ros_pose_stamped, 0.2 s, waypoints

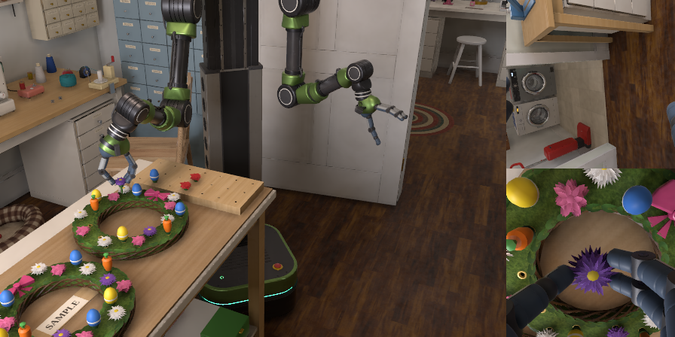R 480 -516 1010, 0 1 -100, -17 99 1, 28, tips 0 -22 145, 12 22 146, -12 23 147. L 459 438 1048, 72 41 -56, -49 -28 -83, 126, tips 0 75 145, 12 -74 147, -12 -74 147. Base. Camera 1951 -511 1795, -85 25 -47, 28 96 0
right_pose: {position: {x: 0.4802, y: -0.5157, z: 1.0097}, orientation: {x: 0.084, y: -0.996, z: -0.004, w: 0.001}}
right_gripper: {position: 0.0279}
right_thumb: {thumb_x: 0.0000, thumb_y: -0.0224, thumb_z: 0.1449}
right_index: {index_x: 0.0115, index_y: 0.0221, index_z: 0.1462}
right_middle: {middle_x: -0.0115, middle_y: 0.0231, middle_z: 0.1467}
left_pose: {position: {x: 0.4588, y: 0.4377, z: 1.0478}, orientation: {x: -0.766, y: 0.442, z: -0.234, w: 0.404}}
left_gripper: {position: 0.1261}
left_thumb: {thumb_x: 0.0000, thumb_y: 0.0752, thumb_z: 0.1454}
left_index: {index_x: 0.0115, index_y: -0.0741, index_z: 0.1465}
left_middle: {middle_x: -0.0115, middle_y: -0.0741, middle_z: 0.1465}
base: {forward: 0.0000, left: 0.0000, turn_left: 0.000}

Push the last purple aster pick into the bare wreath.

right_pose: {position: {x: 0.5382, y: -0.6037, z: 1.0065}, orientation: {x: 0.089, y: -0.996, z: -0.001, w: -0.001}}
right_gripper: {position: 0.0131}
right_thumb: {thumb_x: 0.0000, thumb_y: -0.0094, thumb_z: 0.1413}
right_index: {index_x: 0.0115, index_y: 0.0122, index_z: 0.1432}
right_middle: {middle_x: -0.0115, middle_y: 0.0121, middle_z: 0.1438}
left_pose: {position: {x: 0.4587, y: 0.4378, z: 1.0478}, orientation: {x: -0.766, y: 0.441, z: -0.234, w: 0.404}}
